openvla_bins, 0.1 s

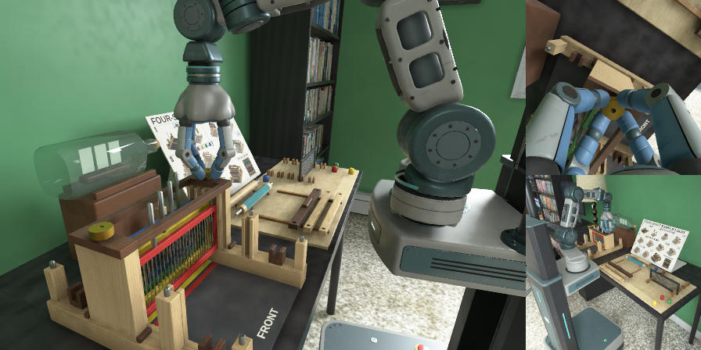R -107 -12 584, -2 94 33, 78 22 -58, 19, tips 0 -19 157, 19 0 158, 0 19 157, -19 0 157. Base. Camera 388, 2 -94 -33

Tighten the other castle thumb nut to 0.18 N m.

128 128 128 128 131 129 7 128 128 128 128 128 128 128 128 128 128 128 128 128 128 128
